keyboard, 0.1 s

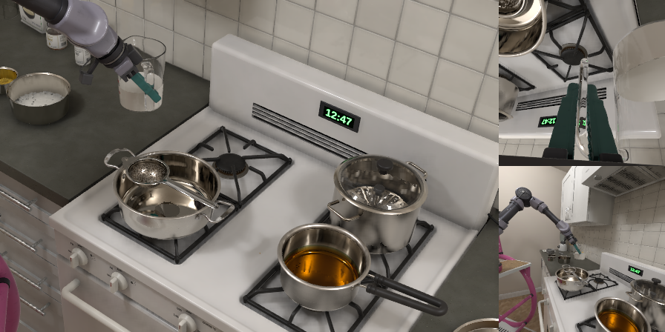R -147 986 1500, 56 80 20, -38 3 93, 10. Camera 1203, 4 62 79, 100 -7 0

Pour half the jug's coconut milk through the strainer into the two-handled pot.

> a6 r3 s15 k1 e3 x10
